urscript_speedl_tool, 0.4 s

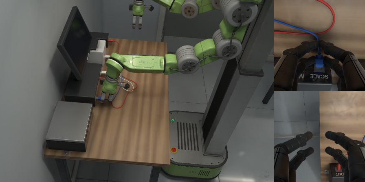R 57 977 1473, 0 100 0, -5 0 -100, 24, tips 19 -20 146, 18 20 146, -18 20 146, -18 -20 146. L -96 1052 924, -21 98 3, -7 1 -100, 0, tips 19 4 147, 18 -7 147, -18 -13 146, -18 14 145. Base. Camera 1086, 4 73 68, 100 -6 0

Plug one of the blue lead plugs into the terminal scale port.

speedl(in_tool([0.000, 0.000, 0.000, 0.00, 0.00, 0.00]), a=5) # right
rq_move(207) # right
set_thumb([0.000, 0.000, 0.000]) # right
set_index([0.000, 0.000, 0.000]) # right
set_middle([0.000, 0.000, 0.000]) # right
set_ring([0.000, 0.000, 0.000]) # right
speedl(in_tool([-0.015, 0.001, 0.002, 0.00, 0.01, 0.00]), a=5) # left
rq_move(255) # left
set_thumb([0.000, 0.000, 0.000]) # left
set_index([0.000, 0.000, 0.000]) # left
set_middle([0.000, 0.000, 0.000]) # left
set_ring([0.000, 0.000, 0.000]) # left
set_base([0.000, 0.000, 0.000])
